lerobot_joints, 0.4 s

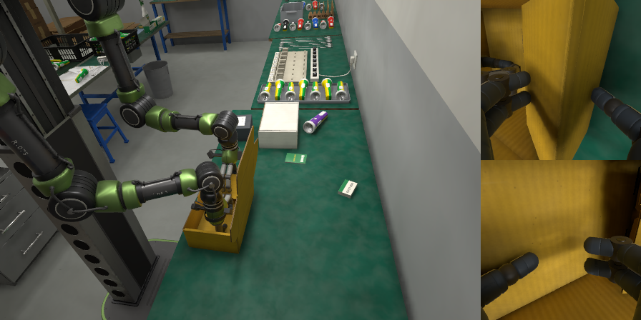R joints -26 -1 88 -11 -90 -62, 422 -14 18, 5 48 -88, 2 88 48, 43, tips 0 -30 129, 12 30 131, -12 30 130. L joints -11 -6 99 -8 -94 -83, 413 100 56, -3 -52 -85, 4 85 -53, 62, tips 0 40 141, 12 -39 143, -12 -39 143. Torso joints 718. Base. Camera 666 -632 796, -20 75 -63, 98 18 -11
{"right_j1.pos": -25.8, "right_j2.pos": -1.1, "right_j3.pos": 87.9, "right_j4.pos": -10.7, "right_j5.pos": -90.4, "right_j6.pos": -61.6, "right_grip.pos": 34, "right_thumb_x.pos": 0.0, "right_thumb_y.pos": -30.3, "right_thumb_z.pos": 129.4, "right_index_x.pos": 11.5, "right_index_y.pos": 29.7, "right_index_z.pos": 130.9, "right_middle_x.pos": -11.5, "right_middle_y.pos": 29.7, "right_middle_z.pos": 130.4, "left_j1.pos": -10.8, "left_j2.pos": -5.8, "left_j3.pos": 98.7, "left_j4.pos": -8.2, "left_j5.pos": -94.4, "left_j6.pos": -82.5, "left_grip.pos": 49, "left_thumb_x.pos": 0.0, "left_thumb_y.pos": 40.0, "left_thumb_z.pos": 141.2, "left_index_x.pos": 11.5, "left_index_y.pos": -38.9, "left_index_z.pos": 142.9, "left_middle_x.pos": -11.5, "left_middle_y.pos": -38.7, "left_middle_z.pos": 142.6, "t1.pos": 717.8, "forward.pos": 0.0, "left.pos": 0.0, "turn_left.pos": 0.0}

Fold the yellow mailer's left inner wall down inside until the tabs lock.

{"right_j1.pos": -25.2, "right_j2.pos": -1.1, "right_j3.pos": 86.3, "right_j4.pos": -9.9, "right_j5.pos": -88.2, "right_j6.pos": -62.1, "right_grip.pos": 47, "right_thumb_x.pos": 0.0, "right_thumb_y.pos": -49.0, "right_thumb_z.pos": 134.5, "right_index_x.pos": 11.5, "right_index_y.pos": 29.4, "right_index_z.pos": 130.8, "right_middle_x.pos": -11.5, "right_middle_y.pos": 29.4, "right_middle_z.pos": 130.3, "left_j1.pos": -16.1, "left_j2.pos": -4.4, "left_j3.pos": 95.4, "left_j4.pos": -15.6, "left_j5.pos": -95.1, "left_j6.pos": -77.6, "left_grip.pos": 44, "left_thumb_x.pos": 0.0, "left_thumb_y.pos": 35.9, "left_thumb_z.pos": 140.3, "left_index_x.pos": 11.5, "left_index_y.pos": -36.7, "left_index_z.pos": 142.9, "left_middle_x.pos": -11.5, "left_middle_y.pos": -36.4, "left_middle_z.pos": 142.6, "t1.pos": 716.8, "forward.pos": 0.0, "left.pos": -0.1, "turn_left.pos": 0.0}
